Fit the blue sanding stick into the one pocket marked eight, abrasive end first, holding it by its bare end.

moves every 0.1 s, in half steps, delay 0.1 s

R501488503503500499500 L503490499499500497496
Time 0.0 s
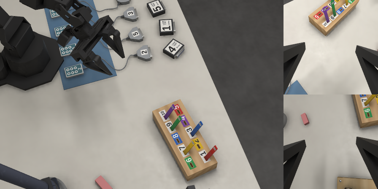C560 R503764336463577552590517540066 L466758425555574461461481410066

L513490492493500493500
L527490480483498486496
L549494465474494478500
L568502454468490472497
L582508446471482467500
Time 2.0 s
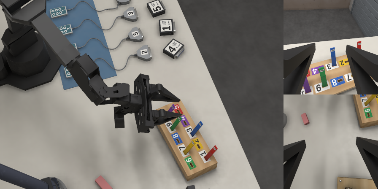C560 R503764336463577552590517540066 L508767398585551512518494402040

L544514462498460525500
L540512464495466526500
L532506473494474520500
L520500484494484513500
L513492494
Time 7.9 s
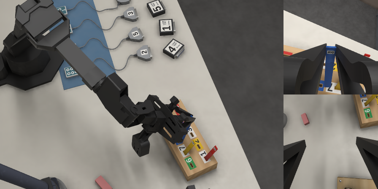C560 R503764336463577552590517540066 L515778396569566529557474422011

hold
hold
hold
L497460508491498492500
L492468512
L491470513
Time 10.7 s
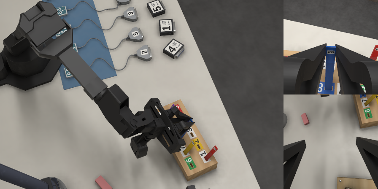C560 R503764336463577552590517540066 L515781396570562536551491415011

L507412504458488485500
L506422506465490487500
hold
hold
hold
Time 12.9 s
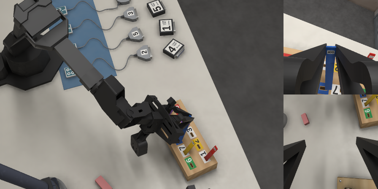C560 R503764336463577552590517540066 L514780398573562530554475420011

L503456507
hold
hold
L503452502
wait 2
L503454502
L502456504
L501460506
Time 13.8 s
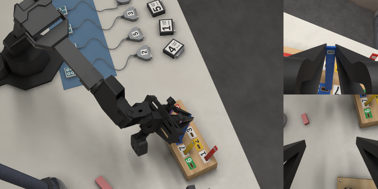C560 R503764336463577552590517540066 L514780398573561530554474420011

L500462507
L500460507
L500458507
L500458507
L500462507
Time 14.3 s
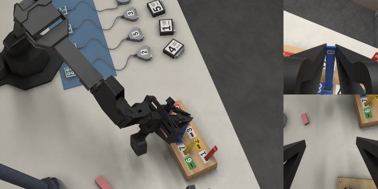C560 R503764336463577552590517540066 L514782399573561530554474420011

L501480506496500495500
L501498503500500500500
L503504492508506505500
L506506480520512510500
L507506471526516512500
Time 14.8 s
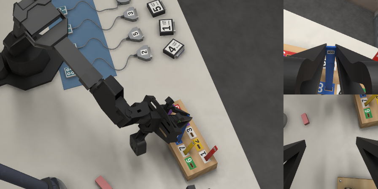C560 R503764336463577552590517540066 L513783399573562529554474420011

L505504470526516512500
L502504475516512508500
hold
L499496490
hold
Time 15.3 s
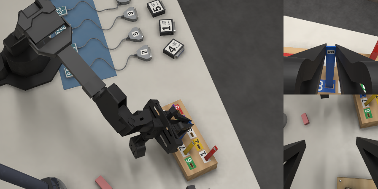C560 R503764336463577552590517540066 L514785396572562532548489413011

L502490494
L499492487503504499500
L496496481507506500500
L491506480509508501500
L488514482
L488516485
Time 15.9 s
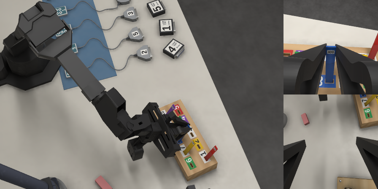C560 R503764336463577552590517540066 L513787394571562532546493411011

L486518489
hold
L493506493500502500500
hold
hold
L493506493499502502513
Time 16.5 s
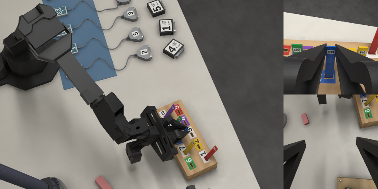C560 R503764336463577552590517540066 L512789393572561532545494411011

hold
hold
hold
L498488496
L492454495496500495500
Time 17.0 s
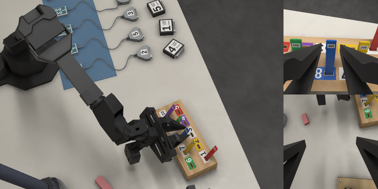C560 R503764336463577552590517540066 L511791393572562532545494411024

L484414492495500492500
L480374490493500488500
L481338485490500486540
L484328487489500488540
L488330490489500488537
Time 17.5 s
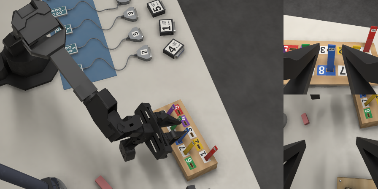C560 R503764336463577552590517540066 L508781392572561533545495411034

L488346492
L490364493
L493392496
hold
hold
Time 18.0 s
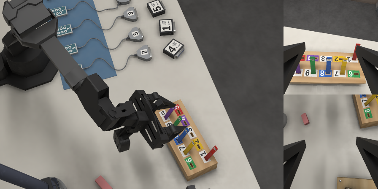C560 R503764336463577552590517540066 L506764391573561532545493411066

hold
L498442499491500492500
hold
hold
hold
hold
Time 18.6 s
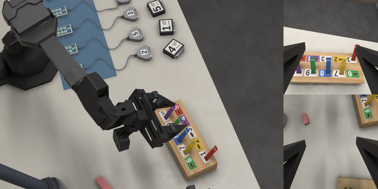C560 R503764336463577552590517540066 L506764391573561532545493411066

hold
hold
hold
hold
hold
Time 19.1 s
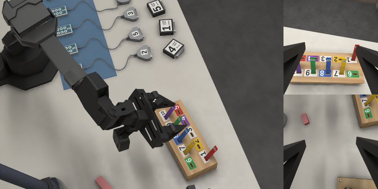C560 R503764336463577552590517540066 L506763391573561532545493411066

hold
hold
hold
hold
hold
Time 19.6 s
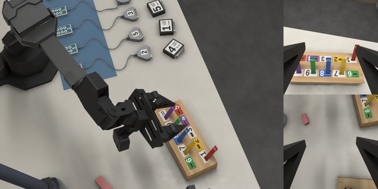C560 R503764336463577552590517540066 L506763391573561532545493411066

done
